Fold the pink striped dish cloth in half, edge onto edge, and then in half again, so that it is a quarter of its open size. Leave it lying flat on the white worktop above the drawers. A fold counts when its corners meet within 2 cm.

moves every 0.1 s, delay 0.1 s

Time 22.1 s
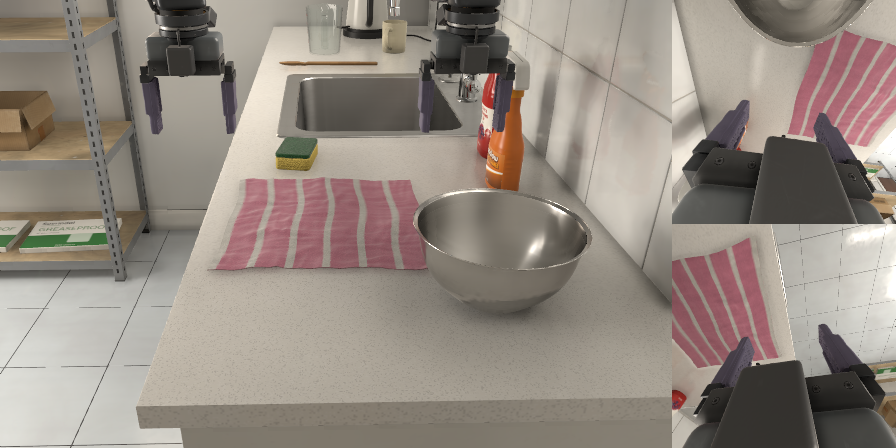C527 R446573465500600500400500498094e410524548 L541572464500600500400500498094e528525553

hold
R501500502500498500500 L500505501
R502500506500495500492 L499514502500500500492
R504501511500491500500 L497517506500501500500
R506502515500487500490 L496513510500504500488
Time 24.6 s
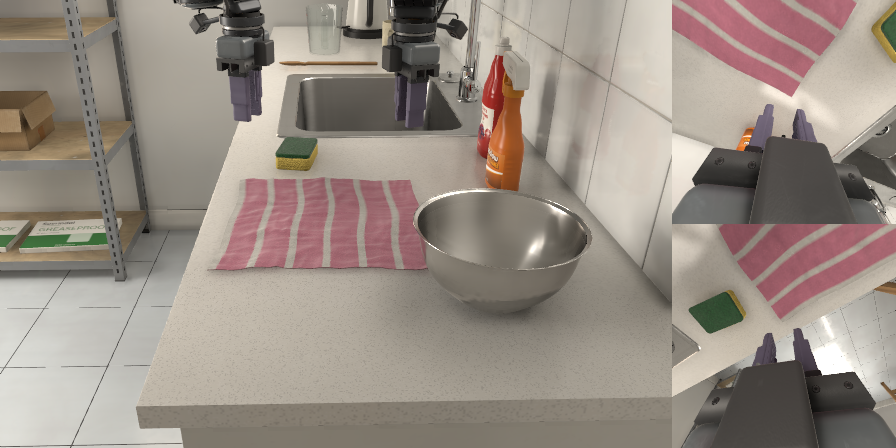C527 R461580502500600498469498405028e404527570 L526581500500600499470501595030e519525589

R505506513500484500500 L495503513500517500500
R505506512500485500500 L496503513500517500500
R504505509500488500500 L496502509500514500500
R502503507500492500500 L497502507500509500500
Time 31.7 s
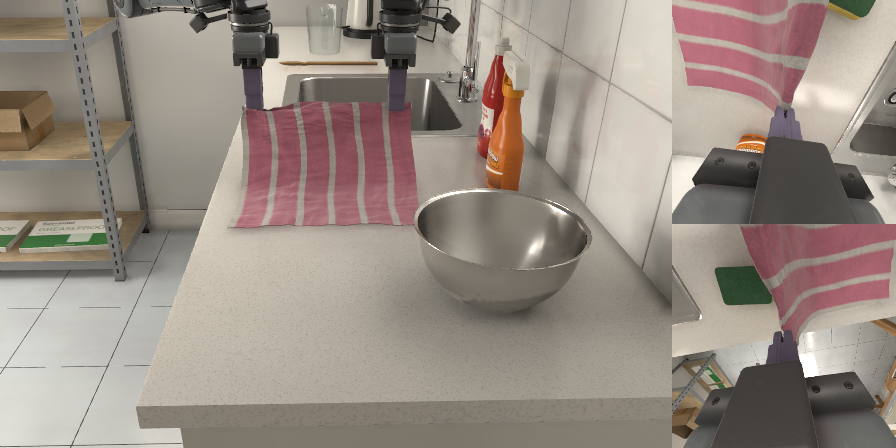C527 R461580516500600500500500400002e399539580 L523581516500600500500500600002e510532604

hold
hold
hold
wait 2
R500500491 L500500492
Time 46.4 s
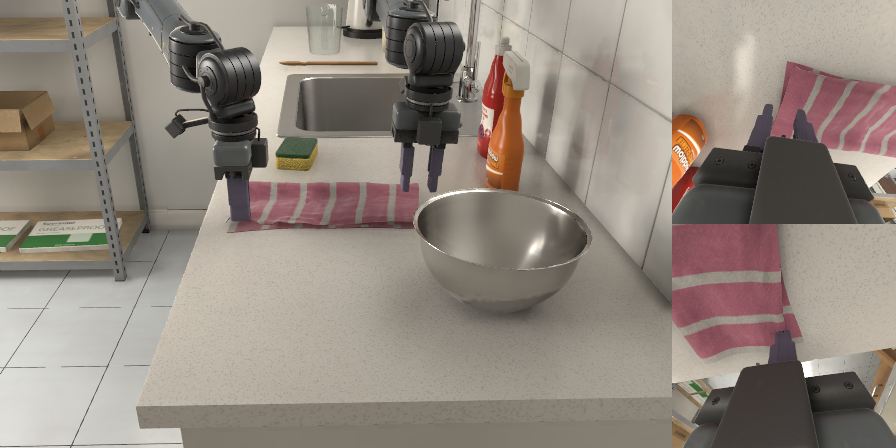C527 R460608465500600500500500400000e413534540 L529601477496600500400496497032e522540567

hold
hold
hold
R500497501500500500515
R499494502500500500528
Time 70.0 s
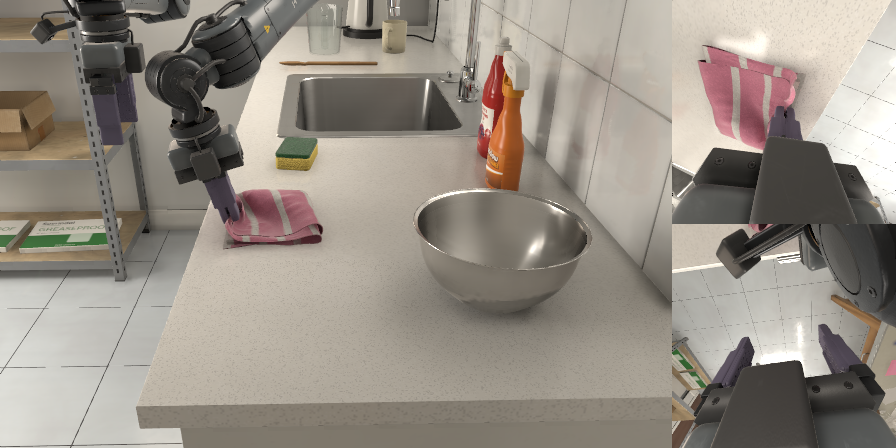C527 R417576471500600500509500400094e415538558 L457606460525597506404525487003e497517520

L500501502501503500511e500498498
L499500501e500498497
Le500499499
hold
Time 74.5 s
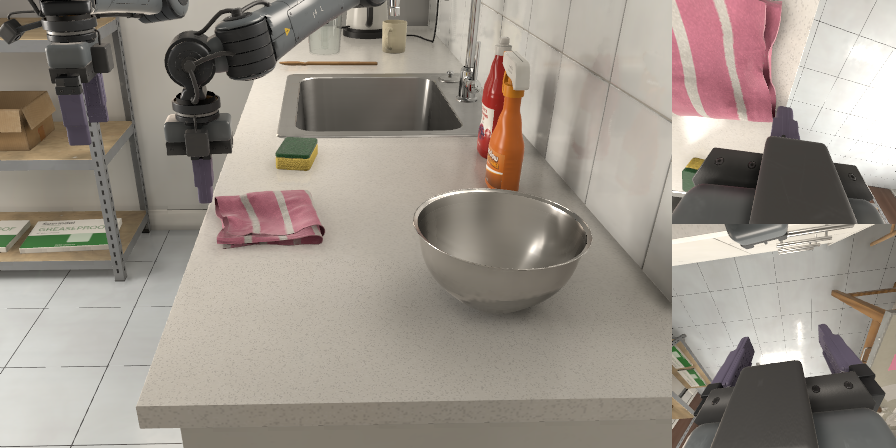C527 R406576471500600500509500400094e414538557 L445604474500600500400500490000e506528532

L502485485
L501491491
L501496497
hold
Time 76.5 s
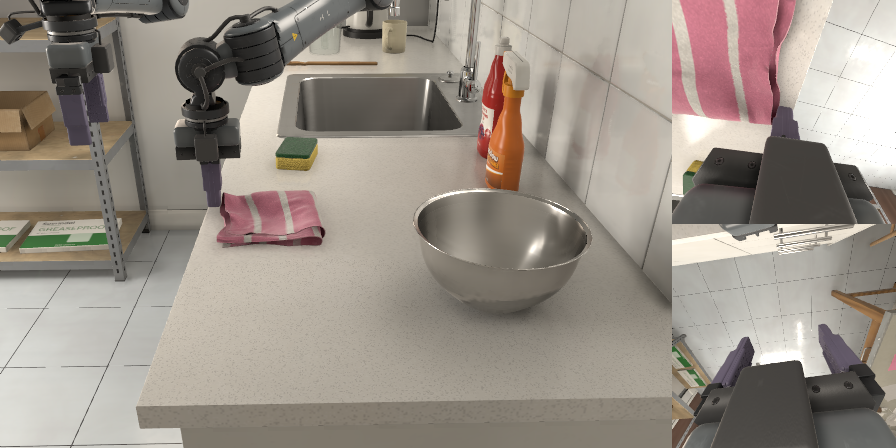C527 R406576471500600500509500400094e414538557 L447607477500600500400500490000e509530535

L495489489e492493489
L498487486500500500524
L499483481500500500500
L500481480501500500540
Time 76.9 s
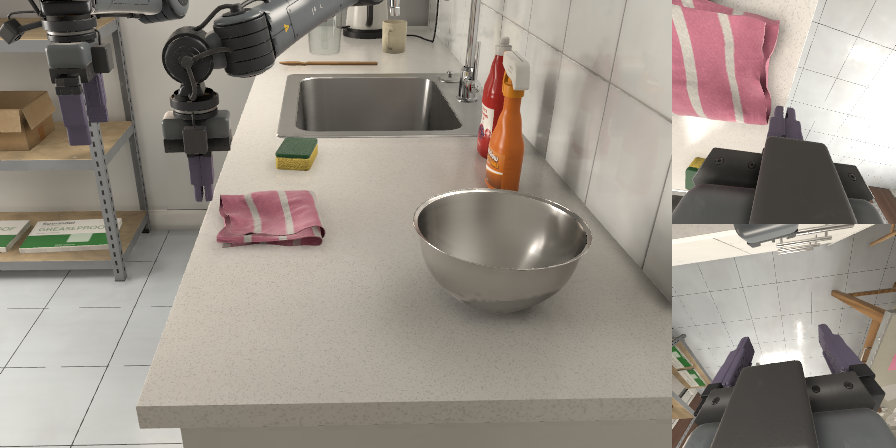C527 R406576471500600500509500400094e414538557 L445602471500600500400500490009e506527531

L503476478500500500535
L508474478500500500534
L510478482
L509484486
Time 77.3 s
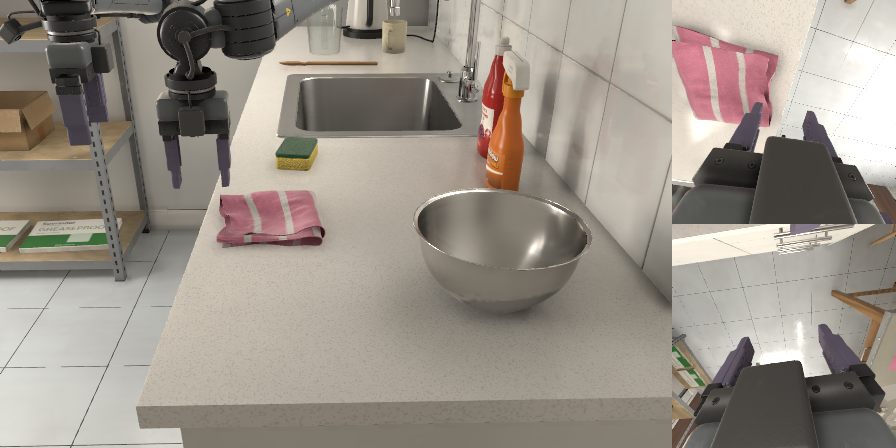C527 R406576471500600500509500400094e414538557 L448591462499600500400500490065e503524526

L506491493
hold
L500500500
L500500500
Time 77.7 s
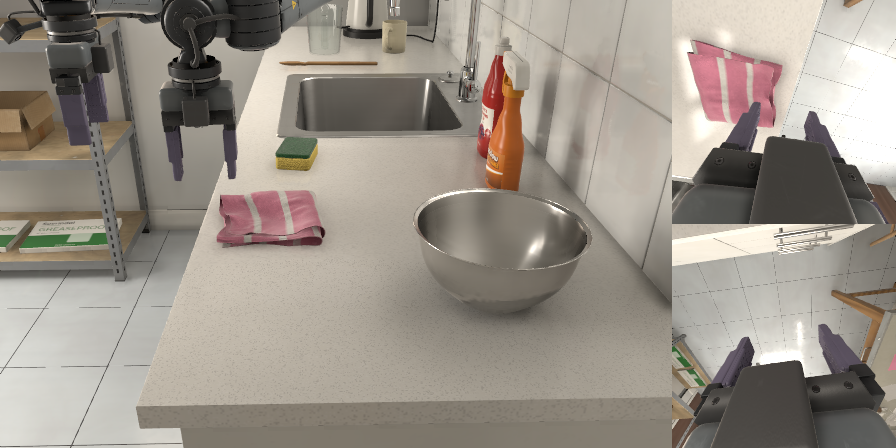C527 R406576471500600500509500400094e414538557 L450588459500600500400500490065e502523525

L501500500500500499507
L502503507500500497500
L504506514501500495500e500503504
L504505512501500496500
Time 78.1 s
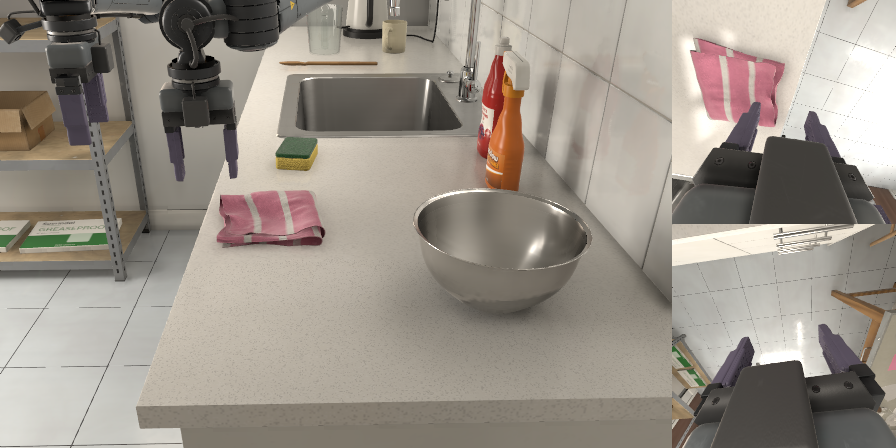C527 R406576471500600500509500400094e414538557 L450589461503600500401503490065e502523526

Le500496495
L501501501500500500512
L504506509501500496500e500498497
L509513522502500491500e498501503
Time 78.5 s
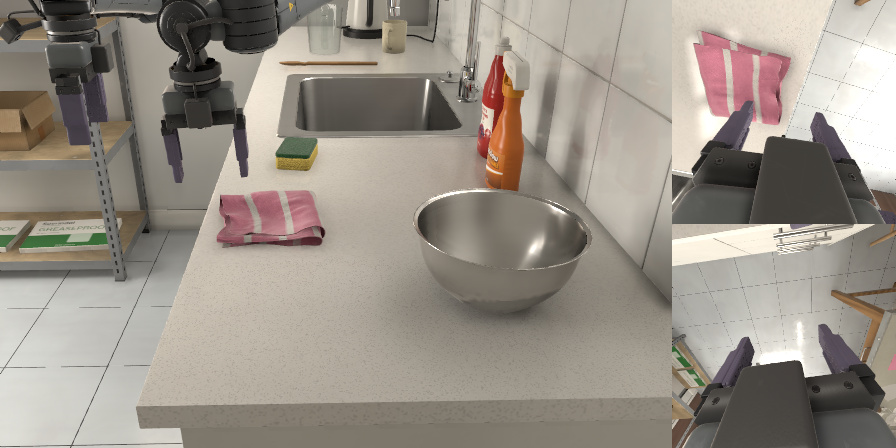C527 R406576471500600500509500400094e414538557 L451590464506600501401506490084e502523525

L507511520502500492500e497500502
L503505509501500496500e498497496
L501500500500500499508e498494492
L504506507501500496500e497497496
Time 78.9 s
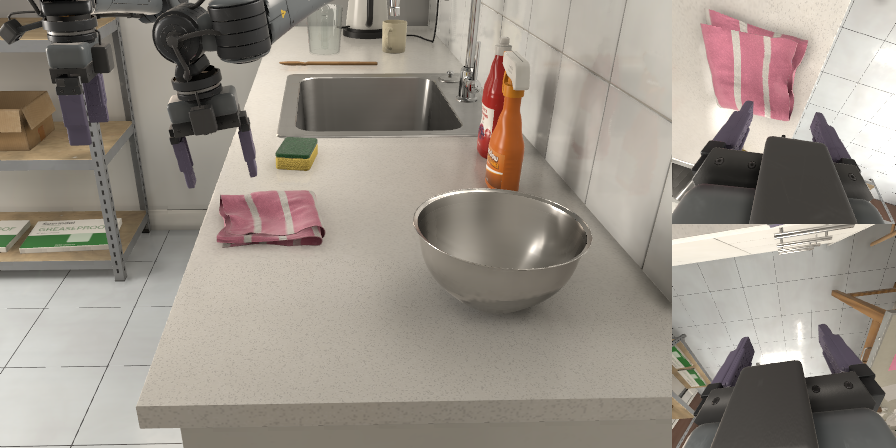C527 R406576471500600500509500400094e414538557 L454594470515599503402515490090e502522525

L509515519503500491500e495499501
L508514518502500491500e495497499
L503505508e496493494
L500500500e497492491
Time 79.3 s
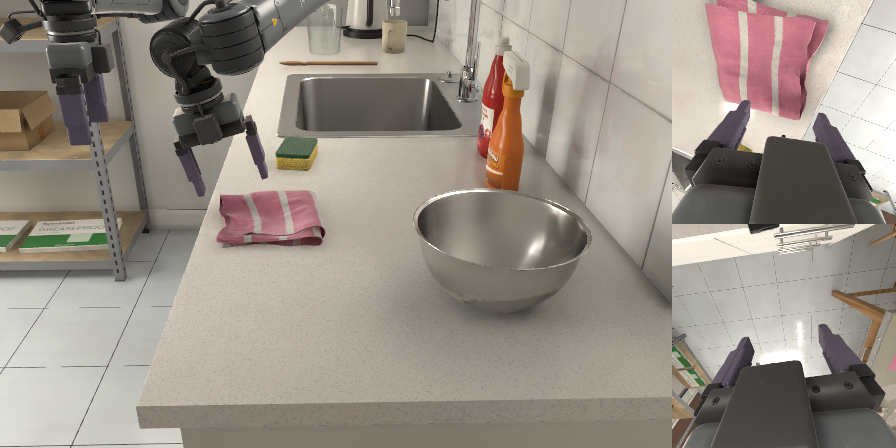C527 R406576471500600500509500400094e414538557 L457599476525597505404526491092e500521524

L503507503501500499500e500497496
L507515507501500497500e502502501
L509516508501500497500e504503502
L508511504e506503502
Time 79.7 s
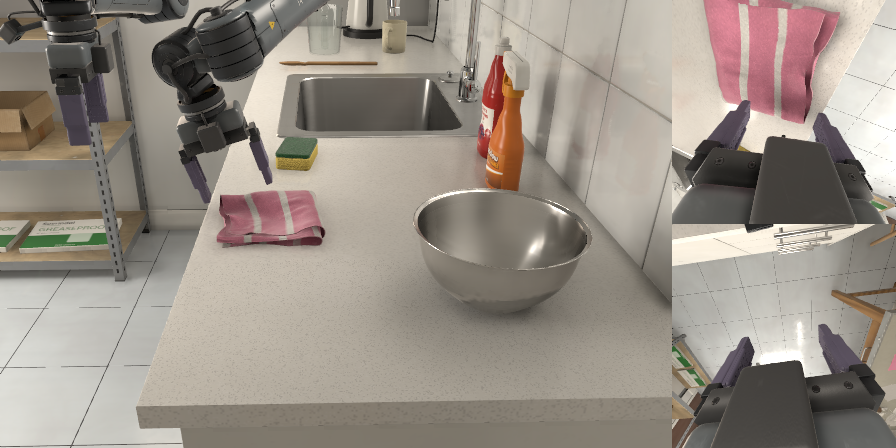C527 R406576471500600500509500400094e414538557 L459603478528596506405529491092e500520522

L509505502
L509501502
L507497503
L505495503e502507509
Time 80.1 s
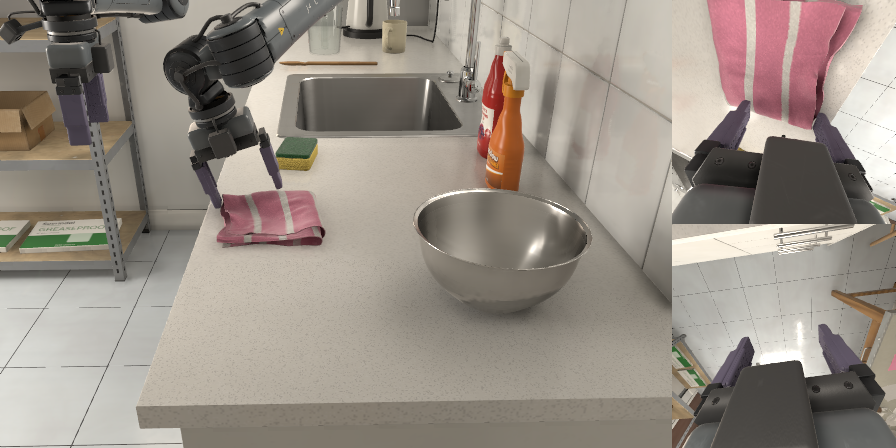C527 R406576471500600500509500400094e414538557 L462604479528596506405529491092e503522523

L504494503e500507510
L503494503e499507511
L503494503e499505509
L504495504e498503507
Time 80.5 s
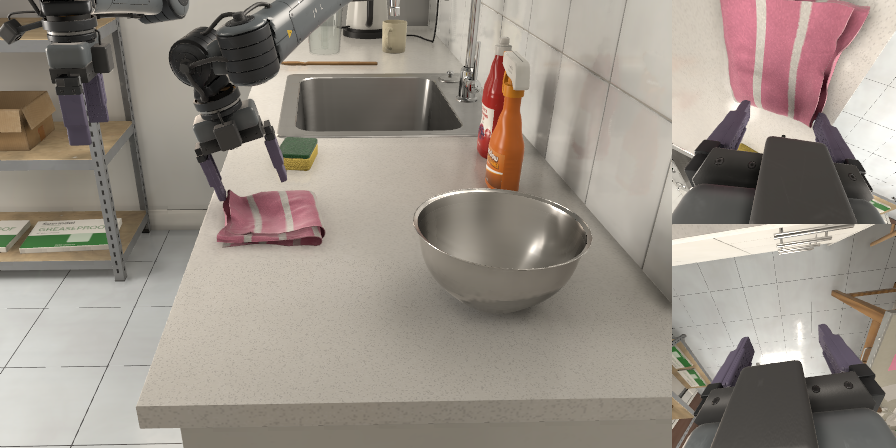C527 R406576471500600500509500400094e414538557 L464602480528596506405529491092e504525527

L503496502
hold
L500500500
hold
hold
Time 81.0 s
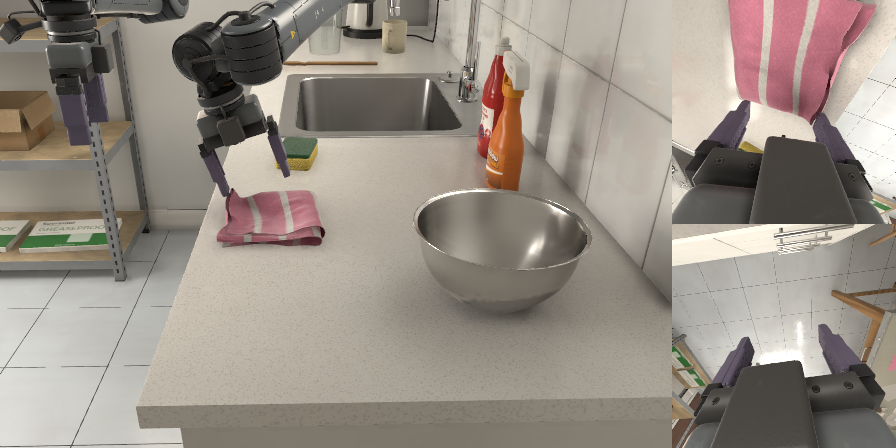C527 R406576471500600500509500400094e414538557 L465600481528596506405529491092e503526530

L497503500
L494505500
L491505499
L489504497500500501500e499498497
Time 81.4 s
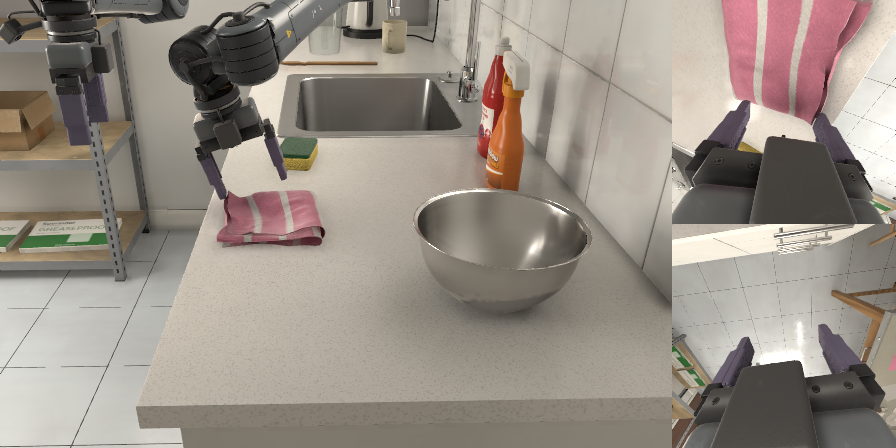C527 R406576471500600500509500400094e414538557 L463602481529596506405529491092e503525528

L486502495499500503500e499498497
L485499494499500505500
L485493488499500507500
L487488484498500507500
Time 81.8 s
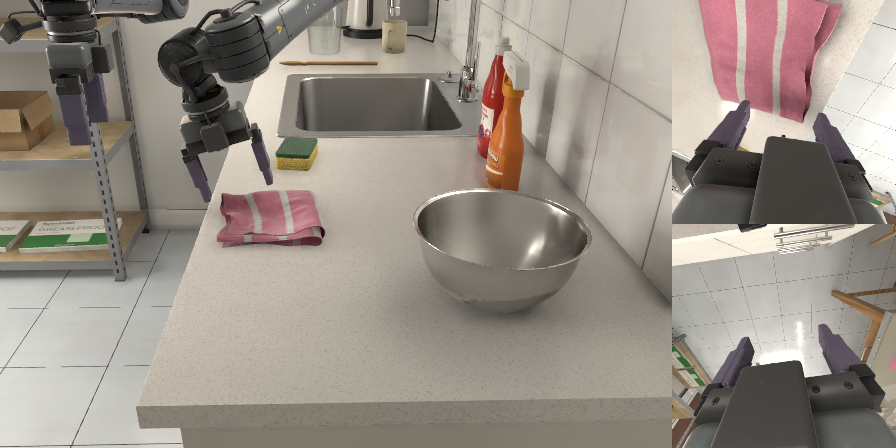C527 R406576471500600500509500400094e414538557 L457602479524597505403524491092e503524526

L489484480498500508500
L491482478498500509500
L493480474498500510500
L494480474498500510500
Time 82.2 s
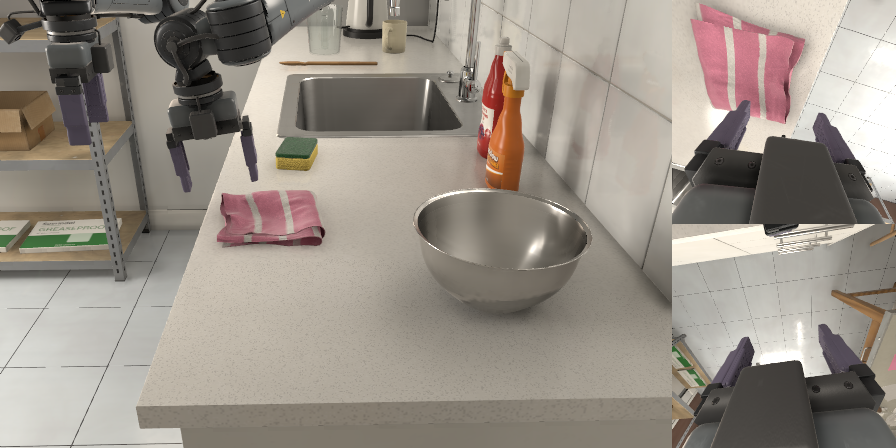C527 R406576471500600500509500400094e414538557 L452595469511599502401511490092e503522523

L496483478498500508500
L498488485499500505500
L500494493500500503500
L500498498
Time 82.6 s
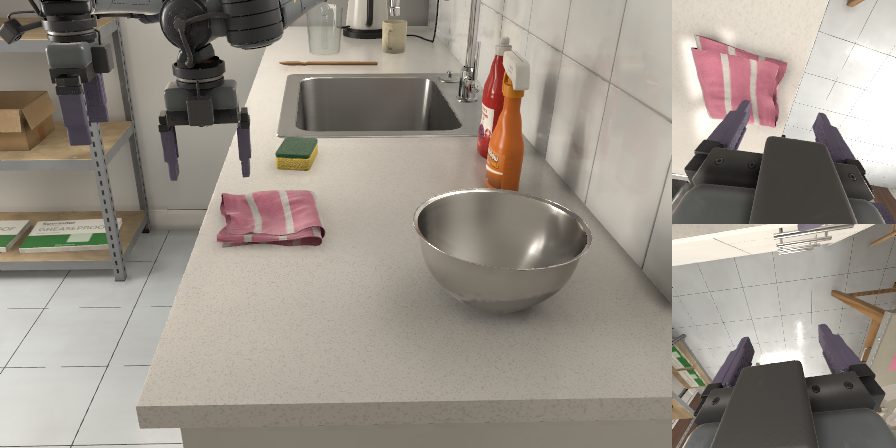C527 R406576471500600500509500400094e414538557 L451589461501600500401501490092e504519519

hold
hold
hold
hold
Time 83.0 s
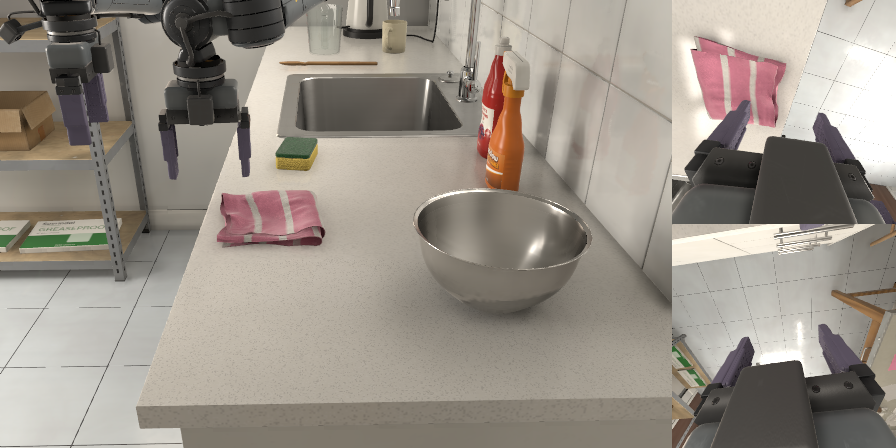C527 R406576471500600500509500400094e414538557 L451588461500600500400500490092e504519519

hold
hold
hold
hold
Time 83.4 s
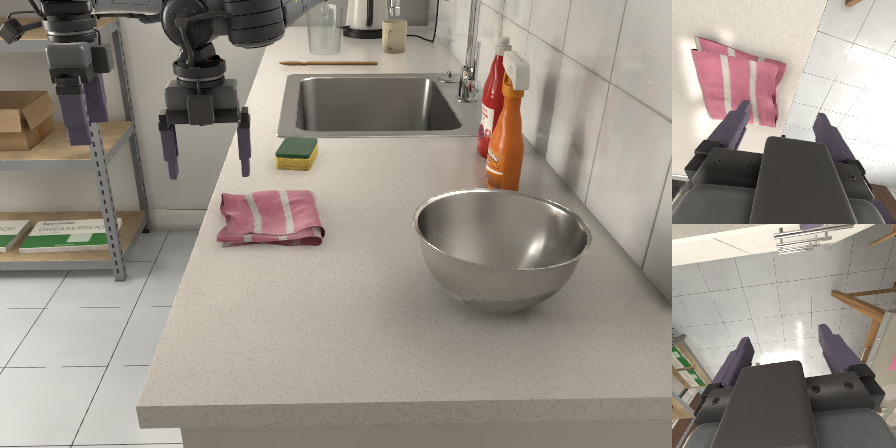C527 R406576471500600500509500400094e414538557 L451588461500600500400500490092e504519519

done
